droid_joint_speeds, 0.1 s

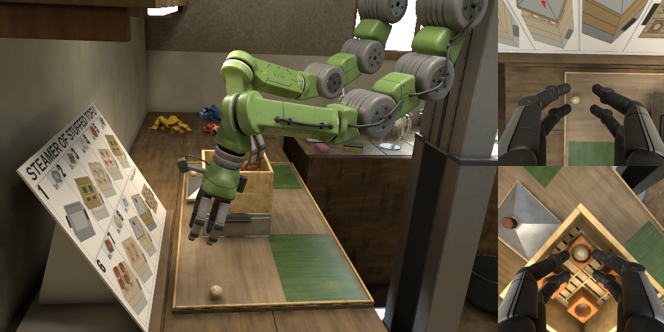R joints -30 23 32 50 117 149 13, 515 44 970, -10 -10 -99, -71 71 0, 32, tips 18 -24 147, 18 24 147, -18 26 147, -18 -26 146. L joints 23 18 34 48 155 102 -145, 633 398 942, 30 0 -95, -1 -100 0, 31, tips 18 24 147, 18 -24 147, -18 -23 147, -18 23 147. Torso joints 809. Base. Camera 643 1201 1369, -11 -93 -34, -99 11 4

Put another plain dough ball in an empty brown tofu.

[0.00, 0.00, 0.00, 0.00, 0.00, 0.00, 0.00, 0.75, 0.000, 0.000, 0.000, 0.000, 0.000, 0.000, 0.000, 0.000, 0.000, 0.000, 0.000, 0.000, 0.00, 0.00, 0.00, 0.00, 0.00, 0.00, 0.00, 0.75, 0.000, 0.000, 0.000, 0.000, 0.000, 0.000, 0.000, 0.000, 0.000, 0.000, 0.000, 0.000, 0.000, 0.000, 0.000, 0.00]
